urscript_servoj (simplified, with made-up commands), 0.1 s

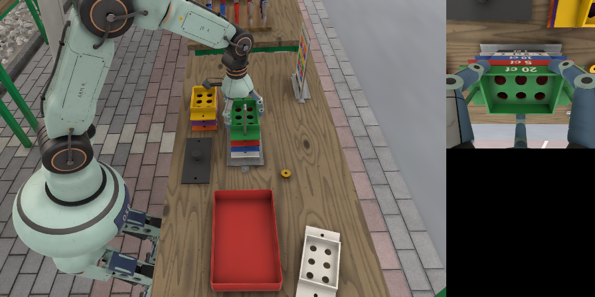R joints -28 16 101 -7 53 -28, 407 219 136, 0 -1 -100, 50 87 0, 109, tips 0 -60 147, 50 26 147, -61 35 147. Torso joints 157. Base. Camera 406 -568 823, -5 68 -73, 100 1 -5
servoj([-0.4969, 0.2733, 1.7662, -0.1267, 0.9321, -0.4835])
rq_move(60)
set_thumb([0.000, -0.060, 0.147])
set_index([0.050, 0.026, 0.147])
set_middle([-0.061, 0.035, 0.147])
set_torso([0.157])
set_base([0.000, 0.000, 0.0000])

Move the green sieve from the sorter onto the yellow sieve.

servoj([-0.4999, 0.2497, 1.7484, -0.1226, 0.9718, -0.4895])
rq_move(86)
set_thumb([0.000, -0.050, 0.147])
set_index([0.040, 0.026, 0.147])
set_middle([-0.045, 0.023, 0.149])
set_base([0.000, 0.000, -0.0001])
